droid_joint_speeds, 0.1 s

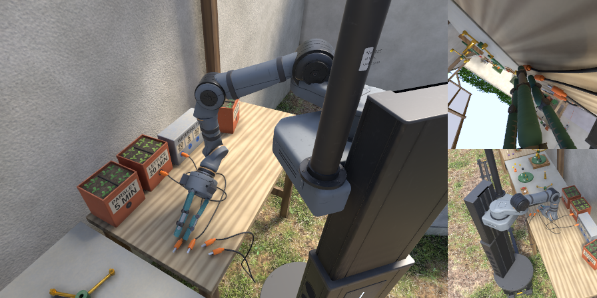R joints -22 -42 102 86 -51 -74 103, 136 478 839, -66 57 -49, 37 -32 -87, 26. Torso joints 933. Base. Camera -386 442 1590, 75 -17 -63, -26 -97 -4

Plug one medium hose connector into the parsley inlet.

[-0.12, 0.04, 0.16, -0.26, 0.02, 0.03, 0.09, 0.80, 0.000, 0.000, 0.000, 0.00]
